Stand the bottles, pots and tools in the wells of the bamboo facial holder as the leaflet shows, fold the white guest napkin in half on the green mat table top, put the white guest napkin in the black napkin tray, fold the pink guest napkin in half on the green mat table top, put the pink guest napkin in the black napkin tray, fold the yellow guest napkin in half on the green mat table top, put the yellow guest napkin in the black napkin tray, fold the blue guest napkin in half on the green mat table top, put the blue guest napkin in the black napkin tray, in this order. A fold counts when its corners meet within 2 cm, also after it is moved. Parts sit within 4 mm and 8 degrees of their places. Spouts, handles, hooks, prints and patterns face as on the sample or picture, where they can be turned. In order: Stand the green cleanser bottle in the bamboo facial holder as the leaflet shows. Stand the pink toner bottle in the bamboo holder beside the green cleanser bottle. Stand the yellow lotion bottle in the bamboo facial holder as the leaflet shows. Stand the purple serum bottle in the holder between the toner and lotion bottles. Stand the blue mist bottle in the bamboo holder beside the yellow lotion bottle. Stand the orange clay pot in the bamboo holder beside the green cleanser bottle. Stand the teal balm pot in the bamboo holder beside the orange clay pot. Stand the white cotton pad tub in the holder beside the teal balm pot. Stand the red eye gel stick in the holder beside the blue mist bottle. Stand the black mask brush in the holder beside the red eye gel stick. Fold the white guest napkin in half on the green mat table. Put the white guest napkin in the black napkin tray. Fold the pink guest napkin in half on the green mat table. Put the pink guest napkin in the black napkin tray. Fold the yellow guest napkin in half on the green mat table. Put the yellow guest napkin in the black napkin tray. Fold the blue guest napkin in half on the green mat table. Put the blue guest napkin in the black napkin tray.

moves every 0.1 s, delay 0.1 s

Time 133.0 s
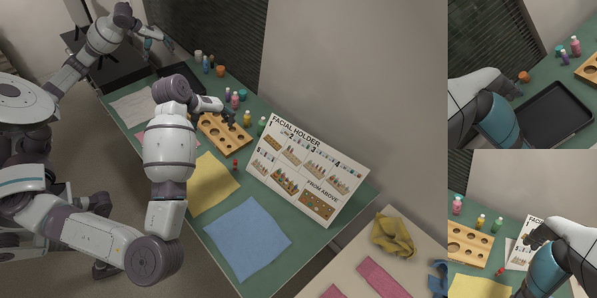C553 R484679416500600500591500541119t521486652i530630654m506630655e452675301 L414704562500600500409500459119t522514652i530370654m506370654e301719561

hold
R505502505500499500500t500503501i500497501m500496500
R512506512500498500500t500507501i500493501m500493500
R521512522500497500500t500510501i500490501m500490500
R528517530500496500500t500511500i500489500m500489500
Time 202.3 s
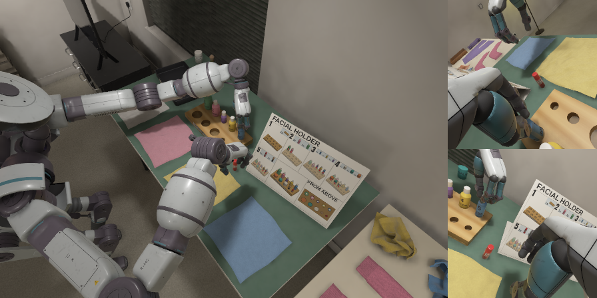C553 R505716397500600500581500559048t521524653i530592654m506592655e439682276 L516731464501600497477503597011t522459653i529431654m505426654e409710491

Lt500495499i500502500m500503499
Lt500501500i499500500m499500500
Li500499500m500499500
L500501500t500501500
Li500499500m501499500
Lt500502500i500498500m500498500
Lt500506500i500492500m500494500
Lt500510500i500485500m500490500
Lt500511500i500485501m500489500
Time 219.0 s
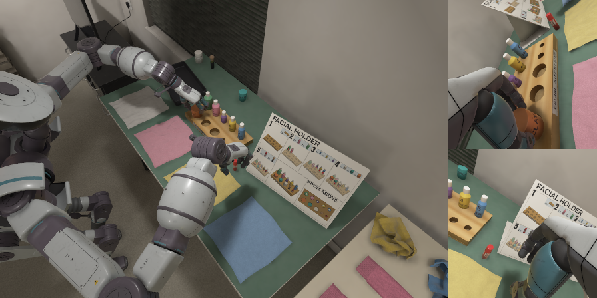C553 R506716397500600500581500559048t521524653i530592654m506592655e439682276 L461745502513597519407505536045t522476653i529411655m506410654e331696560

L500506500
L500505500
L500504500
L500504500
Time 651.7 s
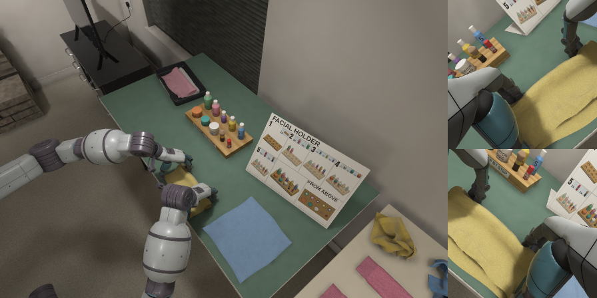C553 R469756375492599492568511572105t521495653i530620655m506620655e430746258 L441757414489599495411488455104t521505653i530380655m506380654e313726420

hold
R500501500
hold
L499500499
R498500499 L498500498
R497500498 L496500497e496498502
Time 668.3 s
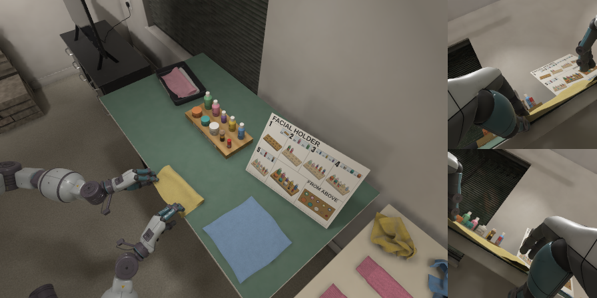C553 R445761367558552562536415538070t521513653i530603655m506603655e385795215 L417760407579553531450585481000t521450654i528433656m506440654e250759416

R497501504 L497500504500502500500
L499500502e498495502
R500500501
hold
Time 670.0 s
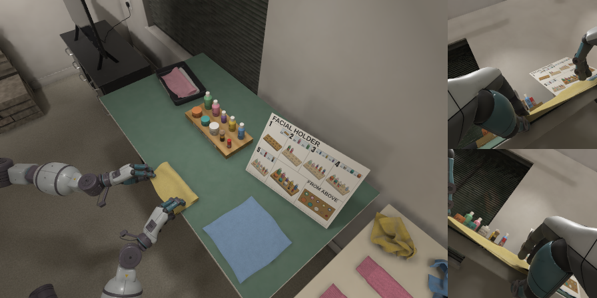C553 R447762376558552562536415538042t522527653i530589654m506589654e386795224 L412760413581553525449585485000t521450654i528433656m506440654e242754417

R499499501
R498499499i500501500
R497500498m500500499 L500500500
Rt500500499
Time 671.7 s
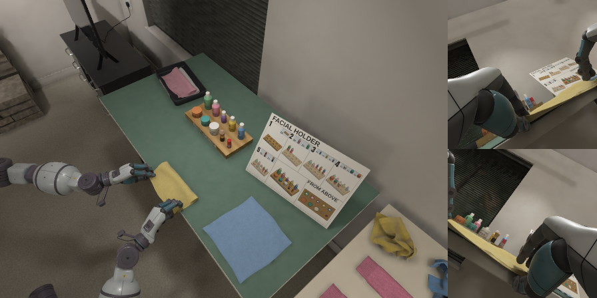C553 R444761375558552562536415538024t522534653i530577655m506580654e385796224 L412760413581553525449585485000t521450654i528433656m506440654e242754417

R499499499t500504500i500495500m500496500
R498499499i500495500m500496500
Rt499504500i500494500m500496500
R499499499t499504500i500494500m500496500
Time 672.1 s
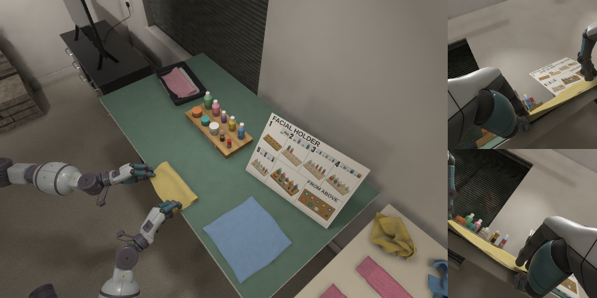C553 R444760374558552562536415538014t522538653i530570655m506574654e385796223 L412760413581553525449585485000t521450654i528433656m506440654e242754417

R499499499t500504500i500494499m500496500
R499498499t500504500i500494499m500496500
R499499499t500504500i500495499m500496500
R499499499t500504500i500496500m500496500
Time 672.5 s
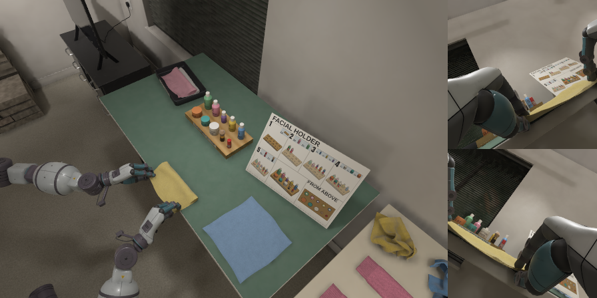C553 R443760374558552562536415538004t521543653i530564654m506569654e385796223 L412760413581553525449585485000t521450654i528433656m506440654e242754417

Rt500505500i500496500m500496500
Rt500506500m500495500
R500500500t500507500m500495500
Rt500503499m500495500
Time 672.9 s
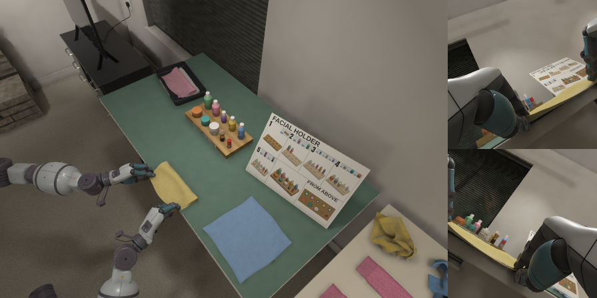C553 R443760374558552562536415538000t521544655i530563655m506565655e385796223 L412760413581553525449585485000t521450654i528433656m506440654e242754417

Rt501509497i500495498m500498499
Rt502519494i499489496m500495497
Rt503528490i499485493m501493495
Rt503530489i499484493m501492496
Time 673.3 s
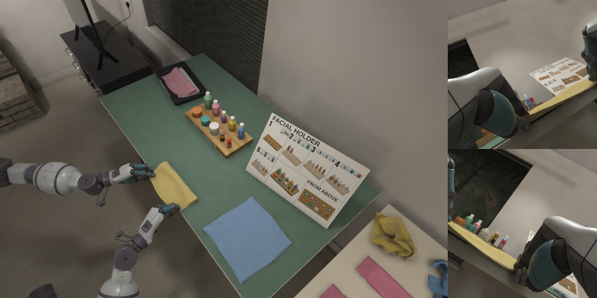C553 R443760374558552562536415538000t521544654i530561654m506563654e385796223 L412760413581553525449585485000t521450654i528433656m506440654e242754417

hold
hold
Rt503526490i492487494
hold
hold
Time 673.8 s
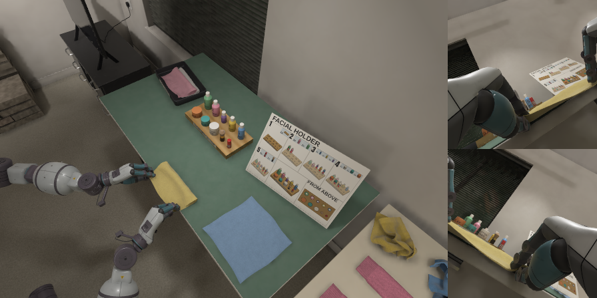C553 R443759374558552562536415538000t520548653i535560654m506563654e385796223 L412760413581553525449585485000t521450654i528433656m506440654e242754417

hold
R501493502499500501500i495485493e511494501 L502495500499496500500
R501484503498500502500e520488505 L504489500499492501500
R504473505497500503500e530482510 L507482500499488503500
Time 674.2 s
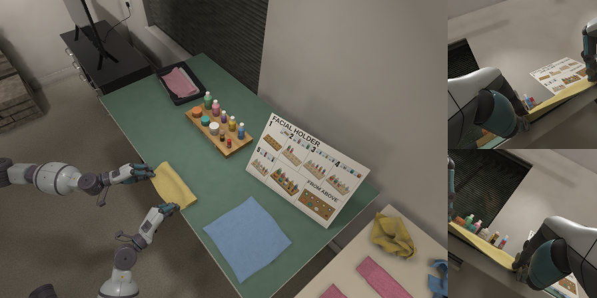C553 R443759374558553562536415538000t519548653i534561654m506563654e387795223 L413760413580553526449585484000t521450654i528433656m506440654e242754417

R507466506495500504500 L508476501499487504500
R509462508494500505500 L510469502498491506500e524481515
R510463508494500506500 L511463506497496507500e522471518
R511463508494500505500 L511460509496499508500e520465519
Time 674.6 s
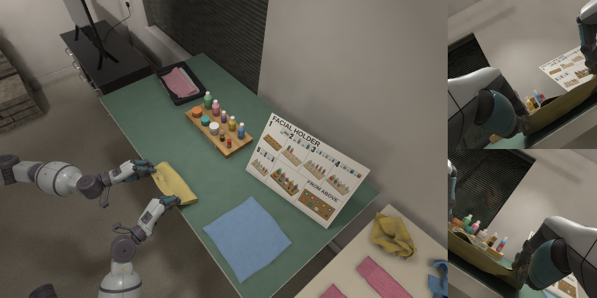C553 R446745377555560558542420544000t520548653i534560654m506563654e403784231 L416749414572559537447581474000t521450654i528433656m506440654e254747423

R513463509494500505500 L512461509495500508500e519466518
R515465511494500506500 L514461511496500508500
R517467513494500506500 L517463513496500508500
R520470515494500506500 L520466515495500508500
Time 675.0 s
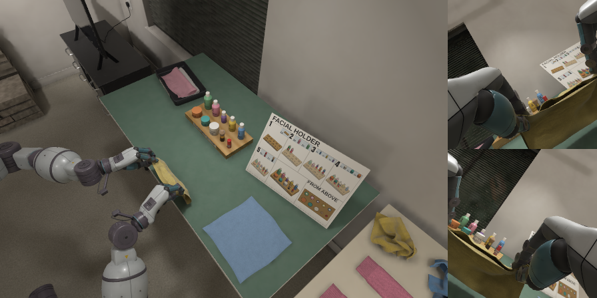C553 R450732380550568554547426549000t520548653i534560654m506563654e412775238 L420735418566567534440574470000t521450654i528433656m506440654e260737428

R522472516494500506500e524466527 L523469517495501508500e528469510
R523476517494500506500 L523473518495501508500e528470508
R522480516494500505500 L522477517496500507500e526474506
R517486512495500504500 L517484513497500506500
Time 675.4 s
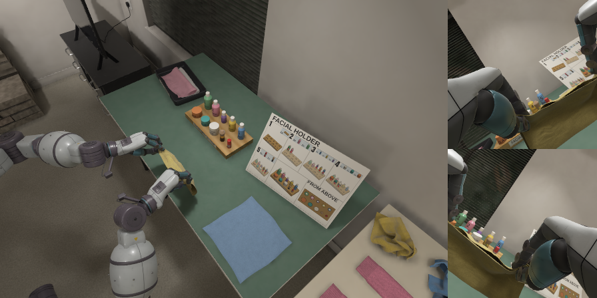C553 R460720387544577547553436556000t520549653i534560654m506563654e424759252 L430722425556578528431563465000t521450654i528433656m506440654e274723432

R512489508497500503500 L513488510498500504500
R506494504
R502497502 L502497502
R500500500500500500500 L500500500500500500500
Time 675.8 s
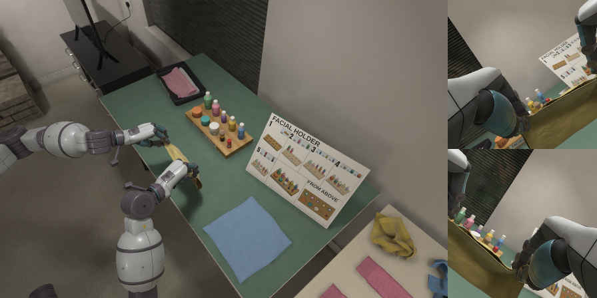C553 R464717390540580543555441558000t520549653i535561654m506563654e426755255 L435718428552581527428559464000t521450654i528433656m506440654e278719433

hold
hold
hold
B500501500
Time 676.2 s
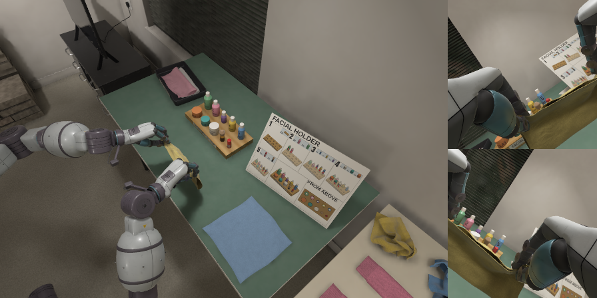C553 R464717390540580543555441558000t520549653i535561654m506563654e426755255 L435718428552581527428559464000t521450654i528433656m506440654e278719433

B501503500
B502506500
B503508500
B503511500
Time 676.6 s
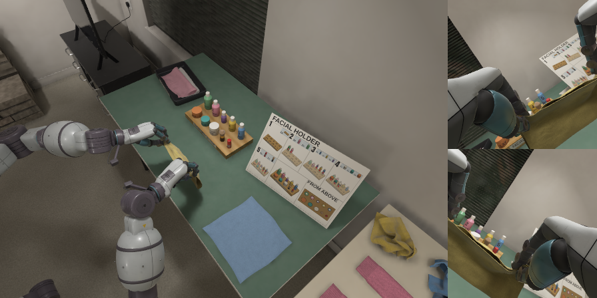C553 R463717391540580544555440558000t520549653i535561654m506563654e425755256 L434718429552581527428559464000t521450654i528433656m506440654e278719434

B504513500
B504516500
B505518500
B506520500
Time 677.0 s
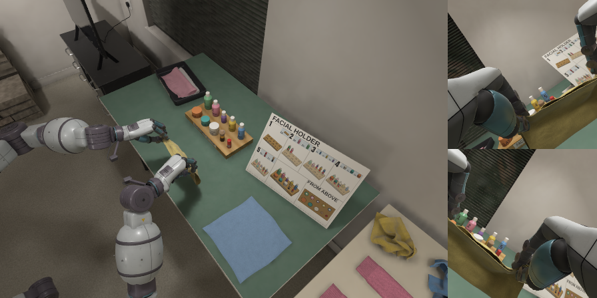C553 R461717396540580544555441558000t520549653i535561654m506563654e423755261 L432718434552581527428559464000t521450654i528433656m506440654e276719439

B507522500
B508525500
B508527500
R499500501 B508528500
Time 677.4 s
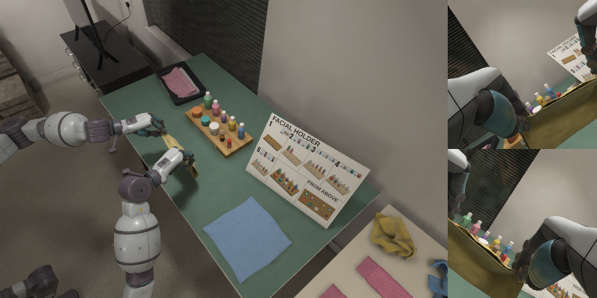C553 R458717405540580544555441558000t520549653i535561654m506563654e420755270 L429718442552581527428559464000t521450654i528433656m506440654e273719447

B509530500
B510532499
B510534499
B510535500
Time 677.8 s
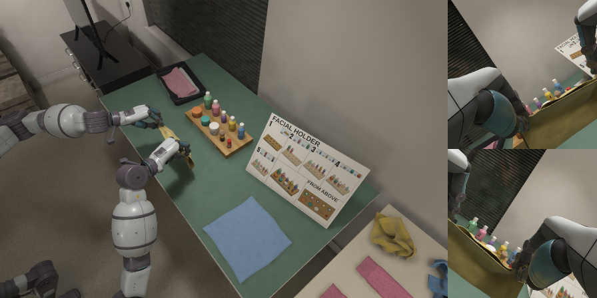C553 R454717416541580544555440558000t520549653i535561654m506563654e416755282 L425718454552581527428559464000t521450654i528433656m506440654e269719459

B511537500
B512538500
B512539500
L500501501 B512540500
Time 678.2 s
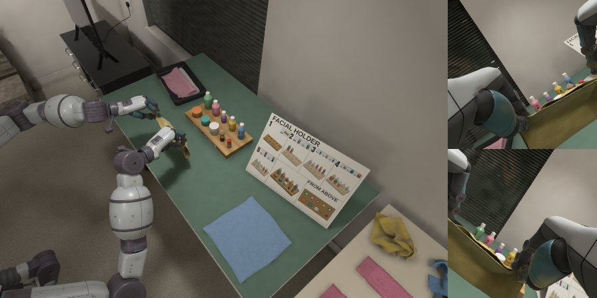C553 R448717433541580543556441558000t520549653i535561654m506563654e409755300 L419718471552581527428559464000t521450654i528433656m506440654e262719478

B512541500
B512542500
B513542500
B513543499
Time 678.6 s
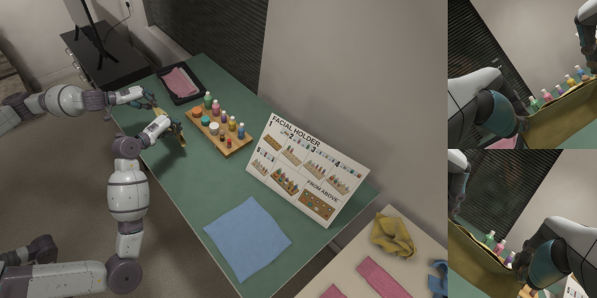C553 R442717447541580543556441558000t520549653i535561654m506563654e404755312 L413718485552581527428559464000t521450654i528433656m506440654e257719490

B513543499
B513543500
B513543500
B513543500
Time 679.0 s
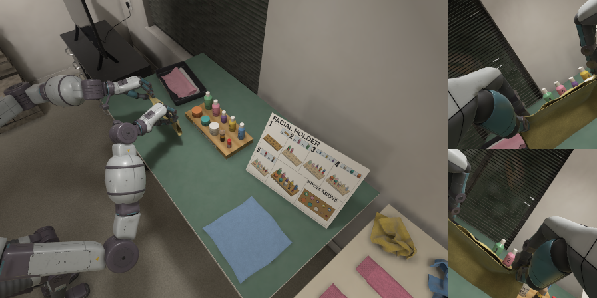C553 R436717464541580543556441558000t520549653i535561654m506563654e398755329 L407718502552581526428559464000t521450654i528433656m506440654e251719507

B513543500
B513543500
B512542500
B512541500
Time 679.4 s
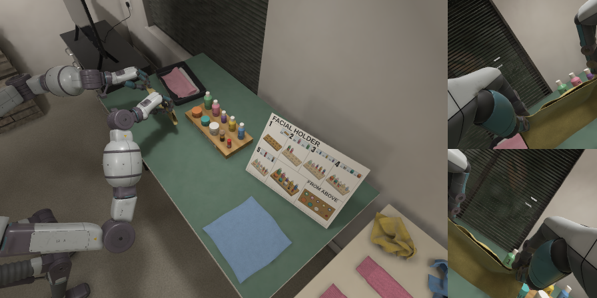C553 R430717481541580543556441558000t520549653i535561654m506563654e391755347 L401718519552581526428559464000t521450654i528433656m506440654e245719524

B512540500
B512539499
B511538499
B511537500
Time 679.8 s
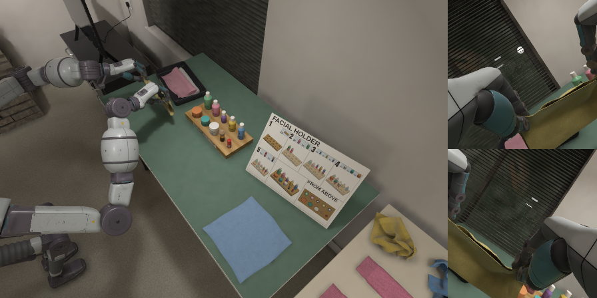C553 R424717497541580543556441558000t520549653i535561654m506563654e385755363 L395718535552581526428559464000t521450654i528433656m506440654e239719540

B511536500
B511535500
B510533500
B509531500
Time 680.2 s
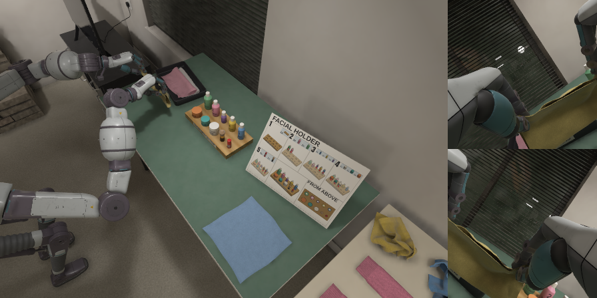C553 R419717512541580543556441558000t520549653i535561654m506563654e380755377 L390718550553581526427559464000t521450654i528433656m506440654e234719555

B508529500
B508527500
B508525500
B507523500
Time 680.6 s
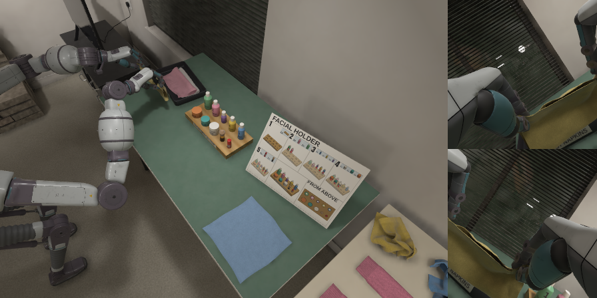C553 R414717525541580543556441558000t520549653i535561654m506563654e375755391 L385718563553581526428559464000t521450654i528433656m506440654e228719569

B506521500
B505519500
B505516500
B504514500
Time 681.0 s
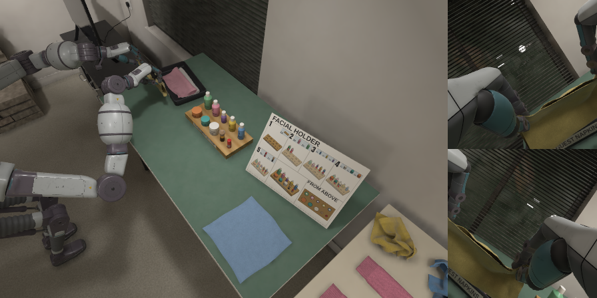C553 R411717533541580543556441558000t520549653i535561654m506563654e372755399 L382718571553581526427559464000t521450654i528433656m506440654e225719577

B504512500
B503509500
B502507500
hold
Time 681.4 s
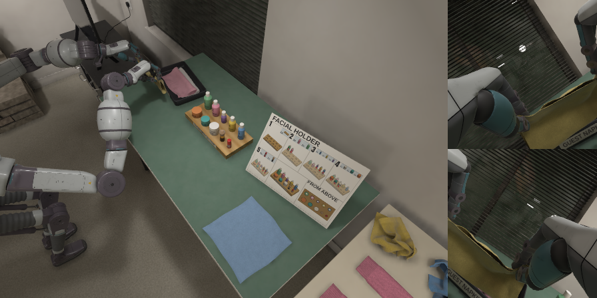C553 R409717537541580543556441558000t520549653i535561654m506563654e371755403 L380718575553581526427559464000t521450654i528433656m506440654e224719581

hold
hold
hold
hold
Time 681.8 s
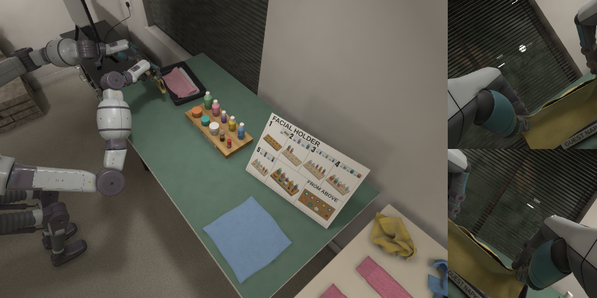C553 R409717538541580543556441558000t520549653i535561654m506563654e370755403 L380718576553581526427559464000t521450654i528433656m506440654e224719581

hold
hold
R509500505500501500500 L511500506500501500500
R520499511499502501500 L523499513500502501500
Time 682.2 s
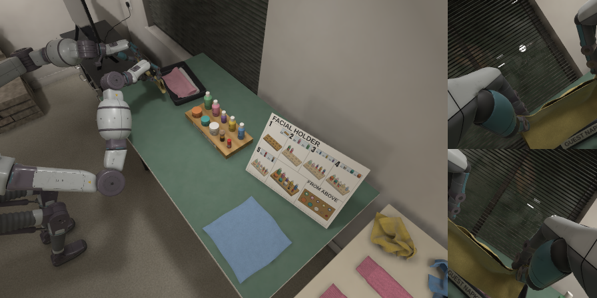C553 R409717538541580543556441558000t520549653i535561654m506563654e370755404 L380718576553581526427559464000t521450654i528433656m506440654e225720581

R533500519499503501500 L536500521499503502500
R541499522499504501500 L544500526499504502500e534489496
R543499524499505501500 L548499528499504501500e539487494
R544498524499505501500 L549497529499504501500e541485492
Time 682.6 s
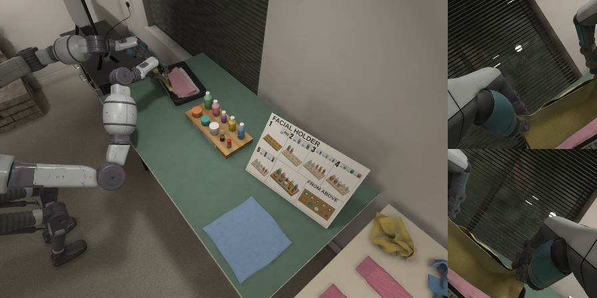C553 R423717545541582540559443556000t520549653i535561654m506563654e372749413 L396718584551583523424556467000t521450654i528433656m506440654e239716579

R543499525499504501500 L548498528499504501500e543485489
R543501524498504501500 L547500528500504501500m501507496e544484487
R538508521498503501500 L543508525499503502500
R532515517498502502500 L536515522499502503500
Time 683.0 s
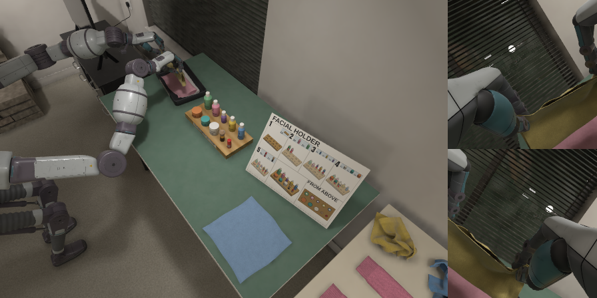C553 R440717555541584535564446554000t520549653i535561654m506563654e372739424 L415718595550584519421554471000t521450654i528433656m506440654e256709573

R523519512498501502500 L526519515499501503500
R515515508498500502500 L516516510500500502500
R506509504 L507510505500500501500
hold
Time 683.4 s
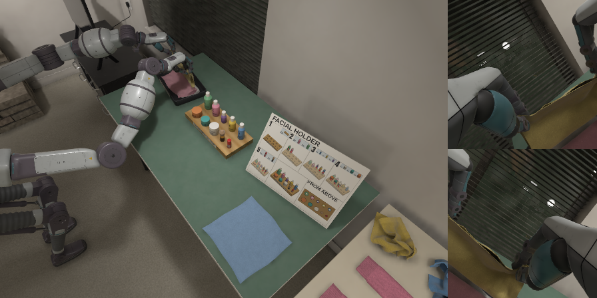C553 R449724559538587532566450556000t520549653i535561654m506563654e371737428 L425725600547587517418550471000t521450654i528433656m506440654e266709569

hold
hold
hold
hold
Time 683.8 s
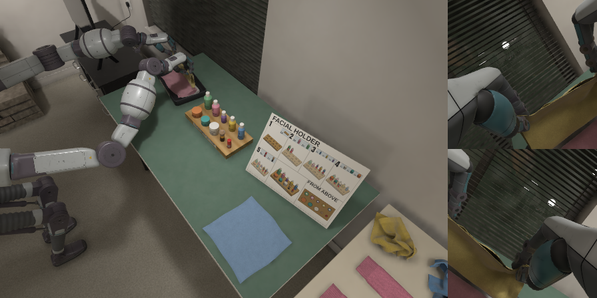C553 R448724559539586532566450556000t520549653i535561654m506563654e371737428 L425725600547587517418550471000t521450654i528433656m506440654e265709569

R501500500
R501500499
hold
hold
hold
hold
R500500500
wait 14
R499506500499500501500 L499506500500500501500
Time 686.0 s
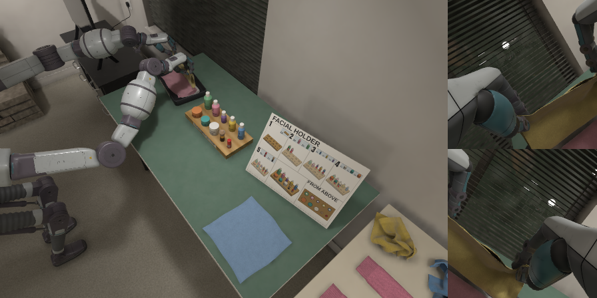C553 R449724559539586532566450555000t520549653i535561654m506563654e371737428 L425725600547587517418550471000t521450654i528433656m506440654e266709569

R498512499498500502500e501502498 L499512499499500503500
R496519498497500503500e500504497 L497520497498500504500
R494522497497500504500e499506497 L495522495498500505500
R491523496496500505500e498507498 L491523494498500507500
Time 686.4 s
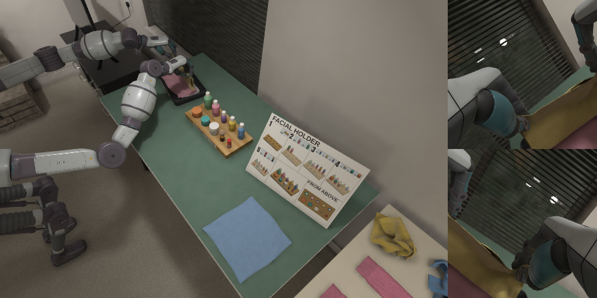C553 R447730559536588530568453557000t520549653i535561654m506563654e371738427 L424731599544589515417546470000t521450654i528433656m506440654e266710569

R488523494495500506500e498507498 L489522493497500508500
R487522493494500507500e498505498 L488522493497500508500
R488521493494500507500 L488521493497500508500
R488521493495500506500 L487521492497500508500
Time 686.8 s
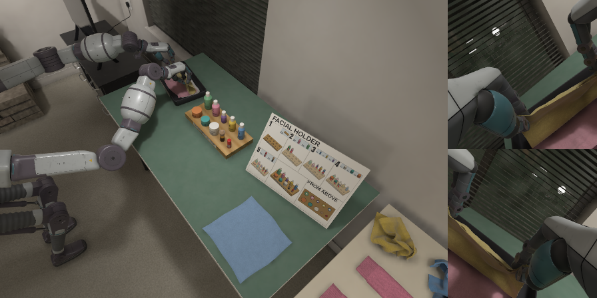C553 R442739556528593524571463560000t520549653i535561654m506563654e370741426 L419740597534593512412536469000t521450654i528433656m506440654e264711569

R487521492495500506500 L487521492497500507500e495500503
R487520492495500505500 L488520493497500506500
R488516494496500505500 L489516493498500506500
R491513495497500504500 L491513494498500505500
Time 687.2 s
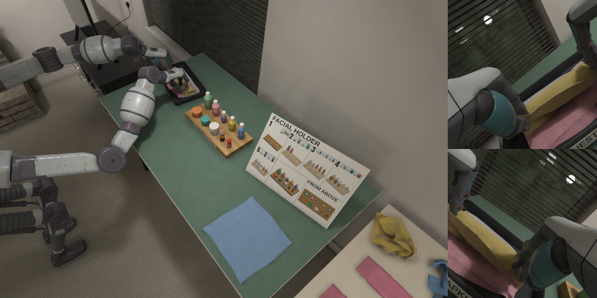C553 R436748553520596517574473562000t520549653i535561654m506563654e369744425 L413750593525597509409526467000t521450654i528432656m506440654e262712570

R494509496497500503500 L494510496499500504500
R497505498 L497506499
hold
hold
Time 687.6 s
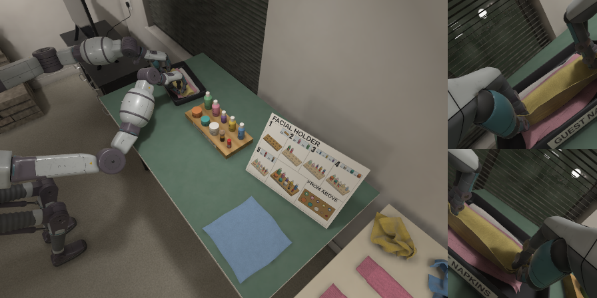C553 R434751551518597515575477562000t520549653i535561654m506563654e369745425 L411752592521597508408523467000t521450654i528432656m506440654e261713570

hold
Rt504524491 Lt503475490
Rt503515495i495492497m500499498 Lt502484494i501512495m500500498
Rt502497499i496508500m499511500 Lt501503498i501496498m500487500
Rt502485500i497519501m500514500 Lt500516500i501486499m500484500
Rt503482500i498522499m500517500 Lt500519500i500483499m501479501
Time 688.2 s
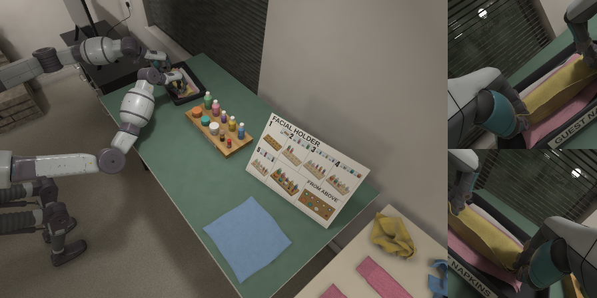C553 R434751551518597515575477562000t519548652i531565655m506569654e369745425 L411752592521597508408522467000t522450652i530430655m505433654e261713570

Rt502484501i498518499m500512500 Lt500517501i500486500m500486501
Rt500494500i499507499 Lt500507500i500495500m500493500
Ri500501500 Lt500501500
Li500501500
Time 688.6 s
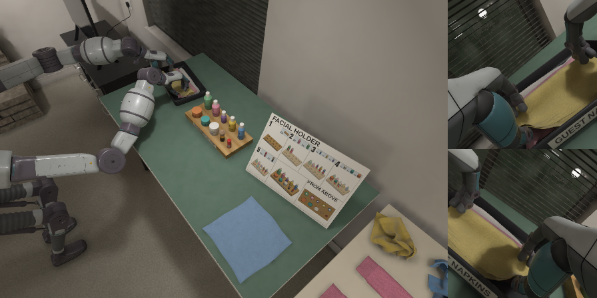C553 R434751551518597515575477562032t522532653i529584654m506583654e369745425 L411752592521597508408522467032t522468653i530415655m506417655e261713570

Li500501500
L499500499
R499500499 L499499499
hold
R499498499 L499498500
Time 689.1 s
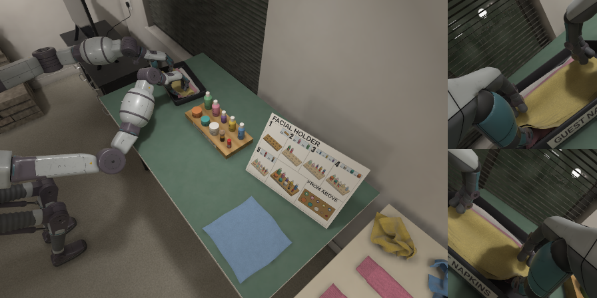C553 R434751551518597515575477562031t521532653i530583654m506584654e369745425 L411752592521597508408523467030t522467653i530417655m506417654e261713570

R498497499 L498497499
R498496499 L498496499
R498497500 L498496499
R499496500 L499497499
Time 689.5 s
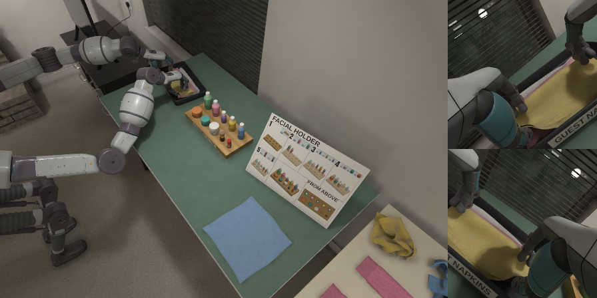C553 R434750551518597515575477562031t521532653i530583654m506584654e369745424 L410751592521597508408523467030t522467653i530417655m506417654e260713571

R499496499 L499497499
R499495499 L499496499
R498496499 L498495500
R498497500
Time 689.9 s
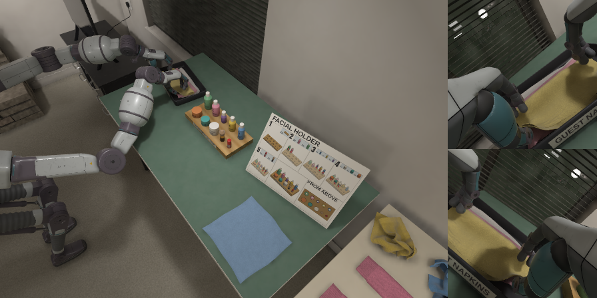C553 R433748551518597515575477562031t521532653i530583654m506584654e369745424 L410749591521597508408523467030t522467653i530417655m506417654e260712571

hold
R501500500 L500500499
hold
R500499499 L500499499
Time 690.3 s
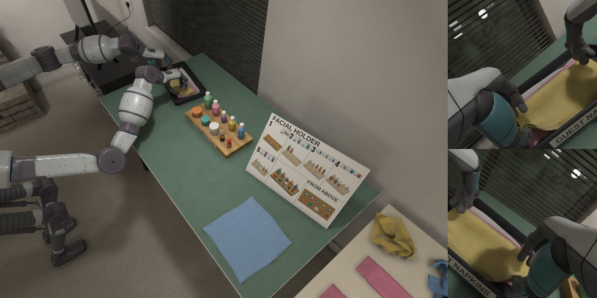C553 R433747551518597515575477562031t521532653i530583654m506584654e369745424 L409749591521597508408522467030t522467653i530417655m506417654e260712571

R496495498 L497495498
R493491496 L493490496
R489484494 L489484494
R487479493 L488480493
